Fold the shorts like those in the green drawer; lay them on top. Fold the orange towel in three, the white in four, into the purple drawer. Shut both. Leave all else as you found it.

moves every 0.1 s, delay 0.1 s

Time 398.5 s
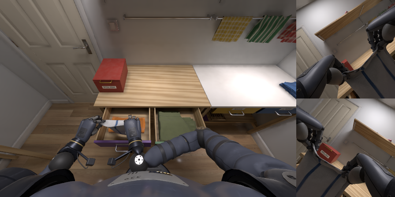C552 R472629309482572567481431570000t513542624i522551626m503551625r487547622l473549610e563618284 L436629309520572567479570431000t515460625i522448626m503449626r488453622l473451609e395598187 E500552

hold
hold
hold
hold
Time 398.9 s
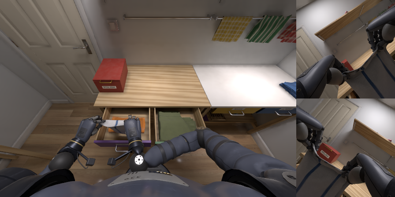C552 R472629309482572567481431570000t513542624i522551626m503551625r487547622l473549610e563618284 L436629309520572567479570431000t515460625i522448626m503449626r488453622l473451609e395598187 E500552

hold
hold
hold
hold
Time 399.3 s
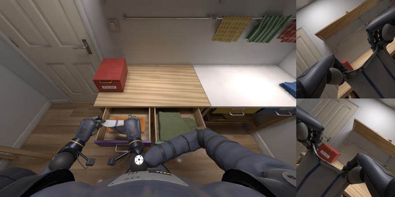C552 R472629309482572567481431570000t513542624i522551626m503551625r487547622l473549610e563618284 L436629309520572567479570431000t515460625i522448626m503449626r488453622l473451609e395598187 E500552

L500501500
R501504501 L500504502
R501508503 L500508503
R500510504 L501510503
R500510505 L501510504
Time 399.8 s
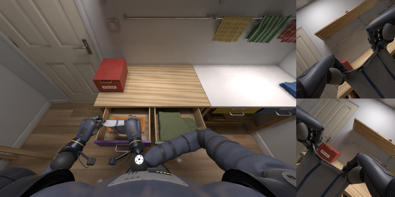C552 R473630310482572567481431570000t513542624i522551626m503551625r487547622l473549610e564618284 L436630310520572567479570431000t515460625i522448626m503449626r488453622l473451609e396599187 E500552

R500510509 L500509510499500500500
R500509515499500500500 L499509516498500500500
R500507518498500499500e503494507 L500507518497500501500
R500504518497500499500e503494509 L500505518
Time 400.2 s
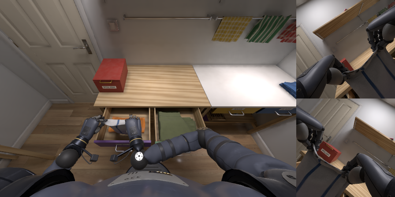C552 R472635314482573566481431570000t513542624i522551626m503551625r487547622l473549610e565618284 L436635314520573566479569430000t515460625i522448626m503449626r488453622l473451609e395603192 E500552

R500502517e502494507 L500503516498500500500
R500502516498500500500e503495506 L500502516498500500500
R500503518497500500500 L500503518497500501500
R500505521497500499500 L500505521
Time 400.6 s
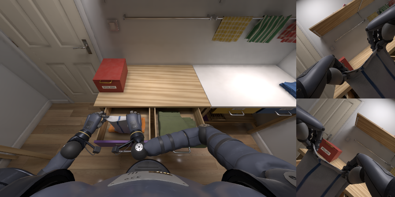C552 R473636321483575564480434572000t513542624i522551626m503551625r487547622l473549610e566615287 L436636321519575563479566428000t515460625i522448626m503449626r488453622l473451609e391606201 E500552

R501506522498500499500 L500506522498500501500
R501505522498500499500 L501505521498500501500
R500506519e501494507 L501506518498500501500
R500507516499500500500e500495506 L500508516498500500500
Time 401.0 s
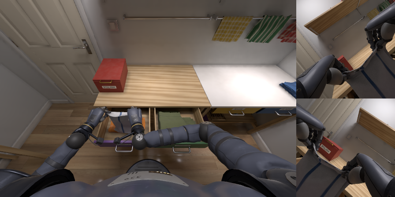C552 R473639330484578561480437575000t513542624i522551626m503551625r487547622l473549610e567613289 L436639330518577561478563426000t515460625i522448626m503449626r488453622l473451609e388608211 E500552

R500509514498500500500 L500509515498500500500
R500508515 L500508515
R501509515499500499500 L500508514499500501500
R500509514499499499500 L500508514498500501500
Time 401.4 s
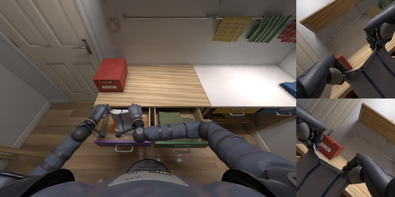C552 R473642337484579559480439576000t513542624i522551626m503551625r487547622l473549610e567612291 L436642337518579559477561424000t515460625i522448626m503449626r488453622l473451609e387611219 E500552

R500511514498499500500 L500511514
R500514514498500500500 L500514514498500500500
R500515514498500499500e496497503 L500515514498500500500
R500515513497500499500e496497504 L500515514498500501500
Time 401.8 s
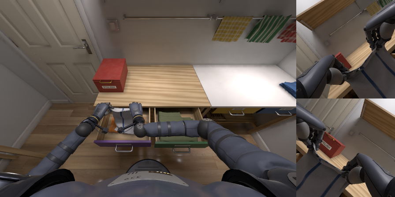C552 R473647343484581557479441578000t513542624i522551626m503552625r487547622l473549610e566611291 L436647343517581557477559423000t515460625i522448626m503449626r488453622l473451609e387612226 E500552

R500514513e496498503 L501515513498500501500
R500515513498500500500 L501515513497500501500
R500516512498500499500 L500516512
R500517511497500499500 L500517511498500501500
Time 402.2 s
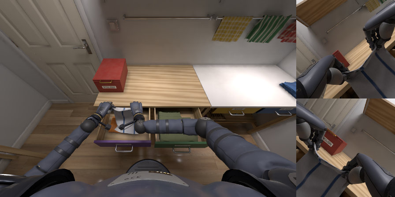C552 R473654348485583554478444580000t513542624i522551626m503552625r487547622l473549610e564611292 L436654349516583554476556421000t515460625i522448626m503449626r488453622l473451609e388614233 E500552

R500517510 L500517510498500501500
R500516509498500500500 L500515509498500500500
R500511505 L500510505498500500500
L500504502
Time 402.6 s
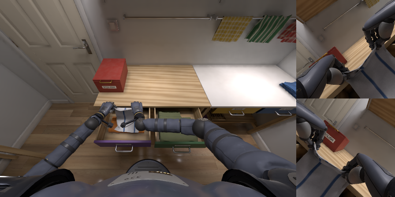C552 R473661353486585551478447582000t513542624i522551626m503552626r487547622l473549610e562611292 L436661353516584551476554419000t515460625i522448626m503449626r488453622l473451609e390616238 E500552

hold
R501499500
hold
hold
